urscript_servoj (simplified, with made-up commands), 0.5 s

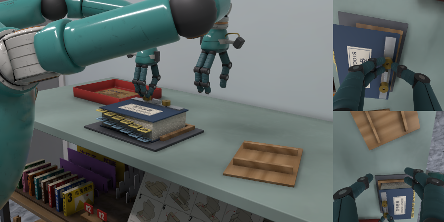R joints 115 88 -80 93 -74 96 31, 509 -371 173, 0 0 -100, -100 0 0, 69, tips 0 -43 146, 12 43 146, -12 43 147. L joints 130 18 -94 57 -66 83 69, 537 -99 104, 0 1 -100, 99 11 0, 12, tips 0 14 144, 12 -15 146, -12 -14 146. Torso joints 415. Base. Camera -376 -979 406, 72 63 -28, 66 -75 1
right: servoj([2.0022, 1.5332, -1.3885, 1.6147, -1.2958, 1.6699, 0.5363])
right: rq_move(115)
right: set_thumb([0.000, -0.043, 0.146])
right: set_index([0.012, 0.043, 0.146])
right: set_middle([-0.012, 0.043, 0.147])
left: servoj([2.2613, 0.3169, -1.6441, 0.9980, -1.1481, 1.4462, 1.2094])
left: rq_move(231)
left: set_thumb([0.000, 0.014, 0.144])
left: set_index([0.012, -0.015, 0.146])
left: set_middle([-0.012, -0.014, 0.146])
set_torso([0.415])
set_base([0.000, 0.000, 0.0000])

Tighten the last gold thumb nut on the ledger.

right: servoj([2.0028, 1.5318, -1.3886, 1.6118, -1.2959, 1.6705, 0.5349])
right: rq_move(114)
right: set_thumb([0.000, -0.044, 0.146])
left: servoj([2.2037, 0.3143, -1.5384, 0.9975, -1.2548, 1.4992, 0.0847])
left: rq_move(255)
left: set_thumb([0.000, 0.012, 0.144])
left: set_index([0.012, -0.012, 0.145])
left: set_middle([-0.012, -0.012, 0.145])
set_base([0.000, 0.000, -0.0004])
